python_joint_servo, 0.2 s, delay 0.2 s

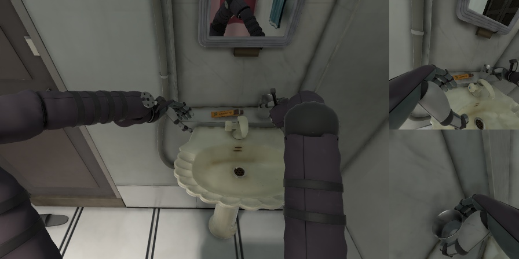R joints -14 53 -48 78 156 12 -71, 856 -334 993, 78 32 -55, 38 -93 0, 63, tips 16 2 140, 21 81 141, 4 81 141, -12 76 136, -27 76 121. L joints 26 28 44 109 1 7 15, 637 30 1068, 0 -77 -64, -100 0 0, 69, tips 15 0 140, 21 -84 140, 4 -84 140, -13 -85 136, -28 -88 121. Torso joints 542. Camera 56 1 1590, 72 1 -70, 2 -100 0
right.servo_j([-0.239, 0.918, -0.831, 1.358, 2.726, 0.203, -1.247])
right.gripper.move(0.063)
right.move_thumb(0.016, 0.002, 0.140)
right.move_index(0.021, 0.081, 0.141)
right.move_middle(0.004, 0.081, 0.141)
right.move_ring(-0.012, 0.076, 0.136)
right.move_little(-0.027, 0.076, 0.121)
left.servo_j([0.452, 0.491, 0.760, 1.907, 0.024, 0.114, 0.268])
left.gripper.move(0.069)
left.move_thumb(0.015, 0.000, 0.140)
left.move_index(0.021, -0.084, 0.140)
left.move_middle(0.004, -0.084, 0.140)
left.move_ring(-0.013, -0.085, 0.136)
left.move_little(-0.028, -0.088, 0.121)
torso.move(0.542)

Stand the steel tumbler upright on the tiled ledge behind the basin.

right.servo_j([-0.239, 0.918, -0.832, 1.359, 2.727, 0.204, -1.247])
right.gripper.move(0.081)
right.move_thumb(0.015, -0.009, 0.139)
right.move_index(0.021, 0.093, 0.141)
right.move_middle(0.004, 0.092, 0.140)
right.move_ring(-0.012, 0.091, 0.136)
right.move_little(-0.027, 0.094, 0.121)
left.gripper.move(0.070)
left.move_thumb(0.015, 0.000, 0.139)
